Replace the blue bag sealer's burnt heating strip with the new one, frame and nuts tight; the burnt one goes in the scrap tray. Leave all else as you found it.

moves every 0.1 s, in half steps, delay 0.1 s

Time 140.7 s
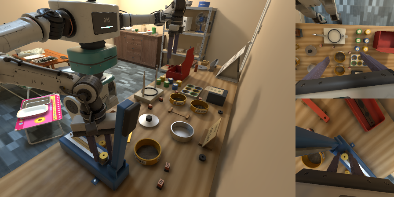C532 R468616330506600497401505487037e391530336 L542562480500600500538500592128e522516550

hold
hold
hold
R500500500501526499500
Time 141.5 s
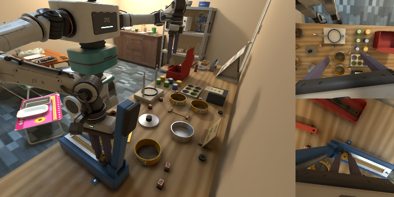C532 R468616330505600496409507542028e392529336 L542562480500600500538500592128e522516550

R500500500506608494500
R500500500507608496500
R500500500507608496500
R500500500506608497500
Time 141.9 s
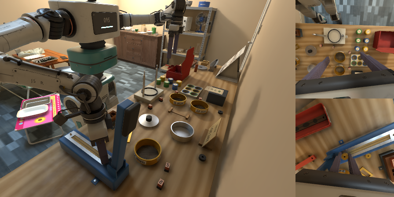C532 R468616330506600496470505595027e391530336 L542562480500600500538500592128e522516550

R500500500506608497500
R500500500507608496500
R500500500507608496500
R499500501507608496500e500494500
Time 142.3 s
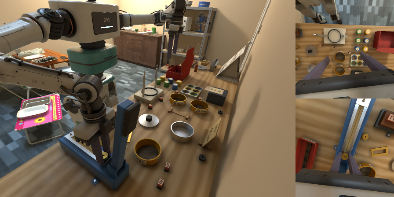C532 R468616330506600496550501587027e391531336 L542562480500600500538500592128e522516550

R500500500506608494500
R500500500507608496500
R500500500509608494500
R500500500507608493500
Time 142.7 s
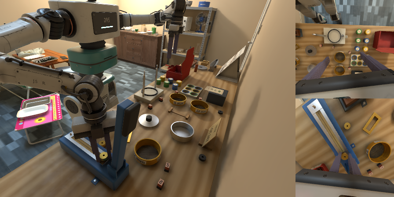C532 R468616330505600496598496522027e392531336 L542562480500600500538500592128e522516550

R500500500506608494500
R500500500506608494500
R500500500506608494500
R500500500506608494500
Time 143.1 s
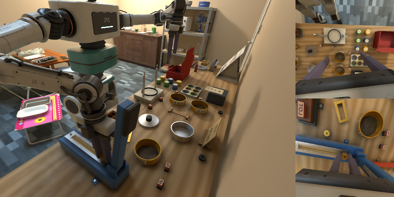C532 R468616330505600496582493443027e391531336 L542562480500600500538500592128e522516550

R500500500507608496500e500494500
R500500500504582496500
R500500500501538499500
R500500500500510500500
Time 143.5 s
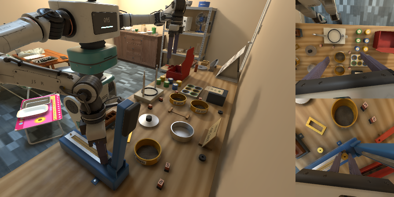C532 R468616330506600496528495404027e391531336 L542562480500600500538500592128e522516550

hold
hold
R500500500500500500510
hold
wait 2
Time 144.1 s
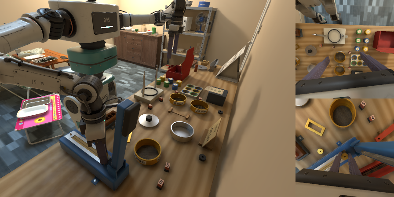C532 R468616330506600497526495404028e391531336 L542562480500600500538500592128e522516550

hold
hold
R500500500499474501500
R500500500496430501500
R500500500494402503500
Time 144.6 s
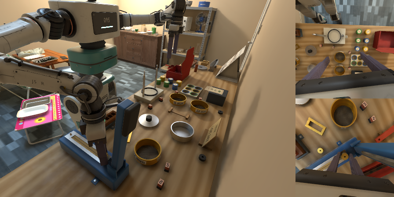C532 R468616330505600496534495406037e391531336 L542562480500600500538500592128e522516550

R500500500493394504500
R500500500493392504500
R499500501494392506500
R499500501494394506500
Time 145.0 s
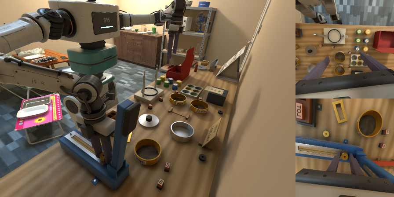C532 R468616330506600496590493458037e391531336 L542562480500600500538500592128e522516550

R500500500494392503500
R500500500494392503500
R500500500493392504500
R500500500493392504500e504494499
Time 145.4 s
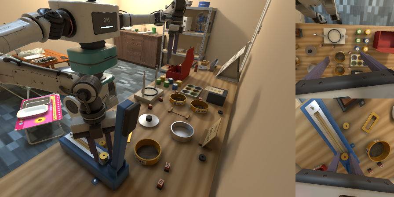C532 R468616330506600496592496538037e391531336 L542562480500600500538500592128e522516550

R500500500494392506500
R501500499493392504500
R500500500493392504500
R500500500493394504500
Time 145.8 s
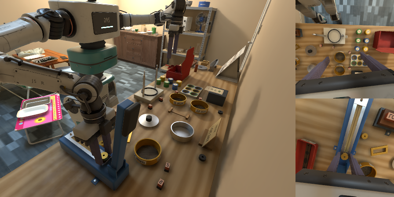C532 R468616330506600496534502594037e391530336 L542562480500600500538500592128e522516550

R500500500493394504500
R500500500493392504500
R500500500493392504500
R500500500494392506500
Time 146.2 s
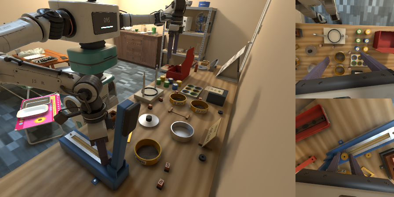C532 R468616330506600496454507588037e391530336 L542562480500600500538500592128e522516550

R500500500494392506500
R500500500494392503500e500492500
R500500500494392503500
R501498499494418503500
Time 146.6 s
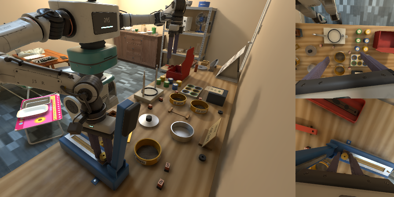C532 R468616331506600496403507525037e391530336 L542562480500600500538500592128e522516550

R500500500497462503500
R500500500500490500500
hold
hold
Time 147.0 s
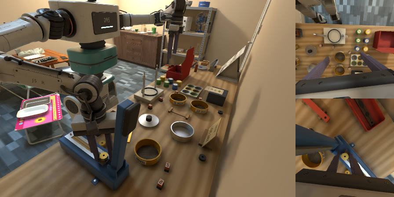C532 R468616330506600496401505487037e391530336 L542562480500600500538500592128e522516550

R500500500500500500486
hold
hold
R500500500
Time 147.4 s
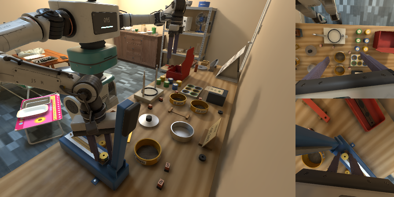C532 R468616330506600496401505487028e391530336 L542562480500600500538500592128e522516550

hold
hold
R500500500501526499500
R500500500503570497500
R500500500504598496500
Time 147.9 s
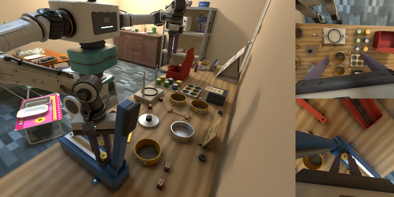C532 R468616330506600496400506503028e391530336 L542562480500600500538500592128e522516550

R500500500506606494500
R500500500506608494500
R500500500507608496500
R500500500507608496500
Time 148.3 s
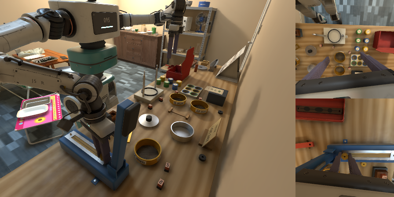C532 R468616330506600496434507575027e391530336 L542562480500600500538500592128e522516550

R500500500507608496500e500494500
R500500500506608497500
R500500500506608497500
R499500501506608494500
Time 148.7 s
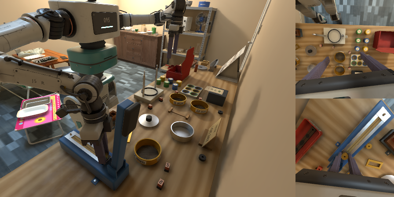C532 R468616330505600496511503599027e392530336 L542562480500600500538500592128e522516550

R499500501506608494500
R499500501507608496500
R499500501509608497500
R499500501509608494500
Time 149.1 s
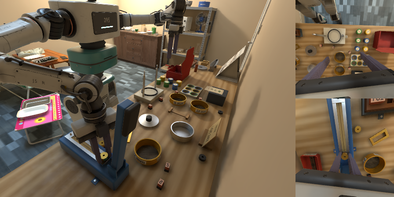C532 R468616330505600495580499559027e391531336 L542562480500600500538500592128e522516550

R500500500507608493500
R500500500507608493500
R500500500509608494500e500494500
R500500500507608496500
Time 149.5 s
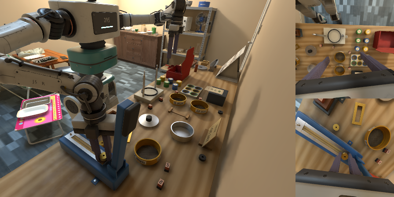C532 R468616330505600496598494481027e391531336 L542562480500600500538500592128e522516550

R500500500506608494500
R500500500506608494500
R500500500506608494500
R500500500504584496500
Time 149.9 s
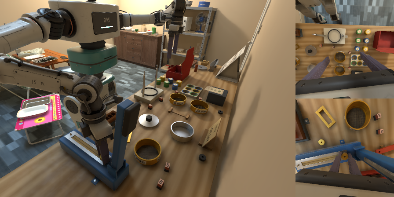C532 R468616330506600497551494414027e391531336 L542562480500600500538500592128e522516550

R500500500501540499500
hold
hold
R500500500500500500510
hold
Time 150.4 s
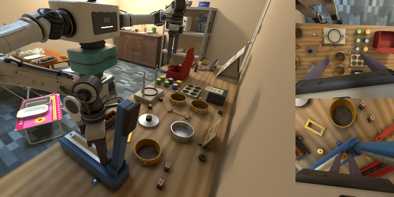C532 R468616330506600496526495403027e391531336 L542562480500600500538500592128e522516550

hold
hold
R500500500500492500500
R500500500496454501500
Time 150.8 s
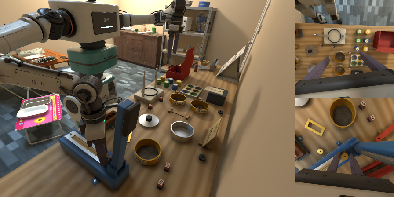C532 R468616330506600497526495403037e391531336 L542562480500600500538500592128e522516550

R500500500494412503500
R500500500494394503500
R500500500493392504500
R500500500493392504500e504494499
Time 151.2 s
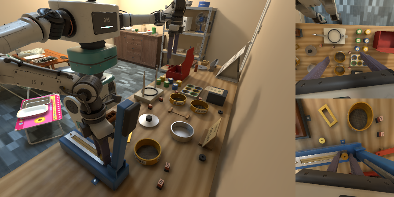C532 R468616330506600496573493432037e391531336 L542562480500600500538500592128e522516550

R500500500494392506500
R500498500494394506500
R499500501493394504500
R500500500494392503500
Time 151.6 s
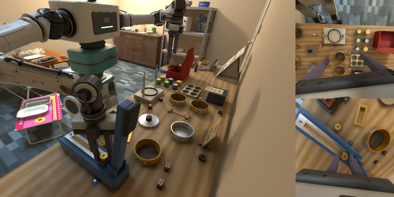C532 R468616330506600496600495508037e391531336 L542562480500600500538500592128e522516550

R500500500494392506500
R500500500493392504500
R500500500493392504500
R499500499493392504500
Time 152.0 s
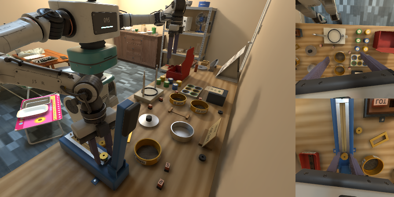C532 R468616330506600496561499579037e391531336 L542562480500600500538500592128e522516550

R500500500493392504500
R500500500493392504500e501492499
R500500500494392506500
R501500499496392504500
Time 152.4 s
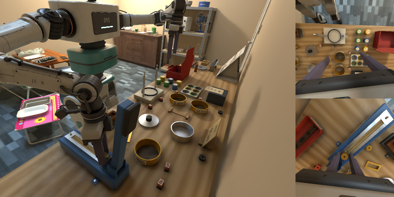C532 R468616330506600496483505598037e391530336 L542562480500600500538500592128e522516550

R500500500494392503500
R500500500493392504500
R500500500493392504500
R500500500493394504500
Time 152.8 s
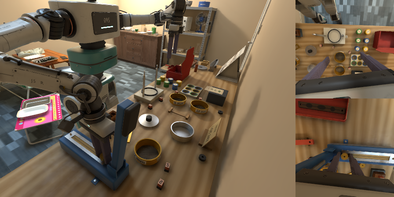C532 R468616330506600496416507553037e391530336 L542562480500600500538500592128e522516550

R500500500494400503500
R500500500496438501500
R500500500499480501500
R500500500
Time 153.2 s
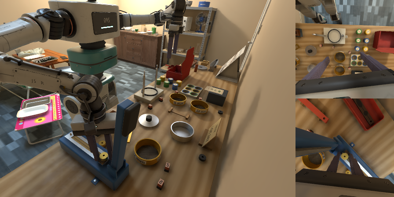C532 R468616330506600496401506489037e391530336 L542562480500600500538500592128e522516550

hold
R500500500500500500486
hold
hold
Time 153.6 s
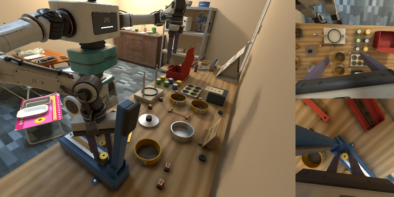C532 R468616330506600496401505487037e391530336 L542562480500600500538500592128e522516550

hold
R500500500501508499500
R500500500503546497500
R500500500504588496500
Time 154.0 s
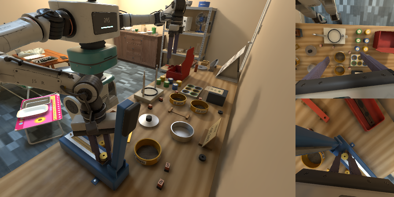C532 R468616330506600496401505489028e391530336 L542562480500600500538500592128e522516550

R500500500506604494500e500494500
R500500500506608494500
R500500500507608496500
R500500500506608497500
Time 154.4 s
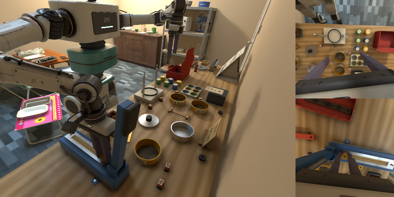C532 R468616330506600496420507559027e391530336 L542562480500600500538500592128e522516550

R500500500506608497500
R500500500506608494500
R499500501506608494500
R499500501507608496500
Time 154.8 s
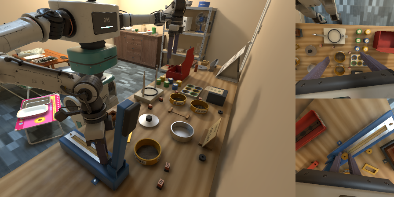C532 R468616330506600496490505599027e391530336 L542562480500600500538500592128e522516550

R499500501509608497500
R499500501507608496500
R499500501507608496500e501492499
R499500501509608494500
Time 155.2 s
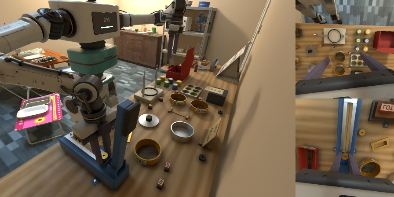C532 R468616330506600495567500575027e391531336 L542562480500600500538500592128e522516550

R499500501509608494500
R499500501509608494500
R499500501507608496500
R500500500507608496500
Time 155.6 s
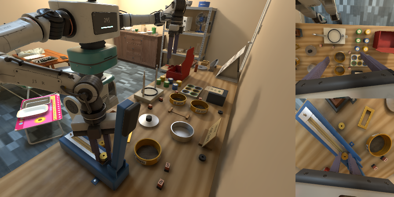C532 R468616330505600496600495501027e392530336 L542562480500600500538500592128e522516550

R501500501506608494500
R500500500506608494500
R500500500506608494500
R500500500506600494500
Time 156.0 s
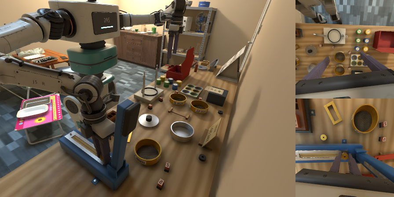C532 R468616330505600496568494427027e392531336 L542562480500600500538500592128e522516550

R500498500503562497500
hold
hold
R500498500499500499500
